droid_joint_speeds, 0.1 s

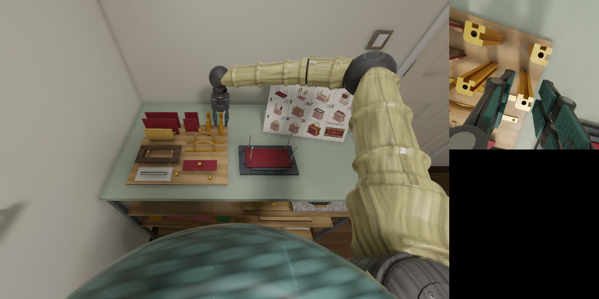R joints 96 33 71 92 95 74 -114, 806 -114 109, -1 0 -100, -17 -99 1, 36. Torso joints 707. Base. Head -10 51. Camera 125 -14 730, 62 -11 -78, -17 -99 0

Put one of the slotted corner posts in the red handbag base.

[-0.01, 0.01, 0.01, 0.00, 0.01, -0.03, -0.02, 1.00, 0.000, 0.000, 0.000, 0.00, 0.00, 0.00]
